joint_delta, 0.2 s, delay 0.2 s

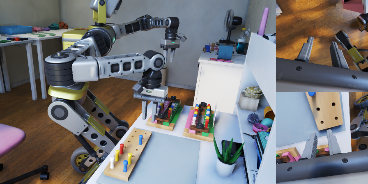R joints 112 103 -110 128 -93 93 -42, 275 -410 85, 1 1 -100, -92 38 0, 23. L joints 105 37 -92 104 104 -94 -168, 418 127 182, 0 0 -100, -83 -56 0, 39. Torso joints 227. Base. Camera 199 -1128 448, 4 94 -35, 100 -2 5

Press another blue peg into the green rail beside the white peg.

R489594529429473520336500 L500500500500499500500500 B500500500
